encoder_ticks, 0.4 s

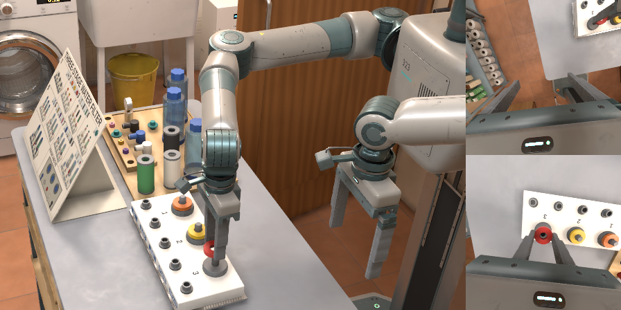R joints 89 3 -96 76 -90 83 -109, 631 84 109, 0 0 -100, 5 -100 0, 45. L joints -24 130 27 122 -60 70 -135, 468 353 306, 0 0 -100, 0 -100 0, 128. Torso joints 763. Base. Camera 1021 1113 1110, -31 -76 -57, -94 34 6
3060,2083,954,2918,1027,2996,804,45,1774,3528,2361,3438,1371,2840,508,128,763,0,0,2048

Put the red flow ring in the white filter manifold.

3054,2083,949,2927,1020,2990,813,39,1774,3528,2361,3438,1371,2840,508,128,763,0,0,2048
